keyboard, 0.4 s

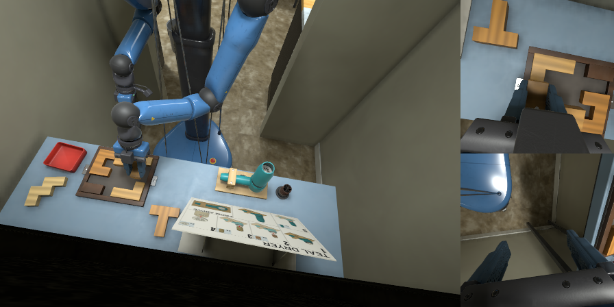R -338 810 561, -5 94 -33, 6 -33 -94, 94. L -243 728 277, -5 92 -40, -99 0 13, 33. Base. Camera 834, 10 89 45, 99 -12 0

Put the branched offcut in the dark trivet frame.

L> a62 f45 w17 x33
